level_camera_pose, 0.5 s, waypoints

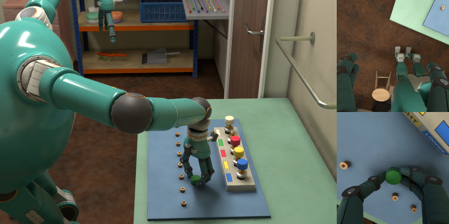R 80 850 1117, 0 100 1, 70 1 -72, 25, tips 0 -22 146, 12 20 147, -12 21 147. L -224 567 1618, 0 100 0, 33 0 -94, 126, tips 0 75 145, 12 -74 147, -12 -74 147. Base. Camera 880, 0 49 87, 100 0 0
R520712529500600501570501428025t500500500i500500500m500500500 L444642655500600500533500406126t500500500i500500500m500500500 B500500500

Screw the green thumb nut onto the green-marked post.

R520711529500600501570501428008t500517493i500487495m500486495
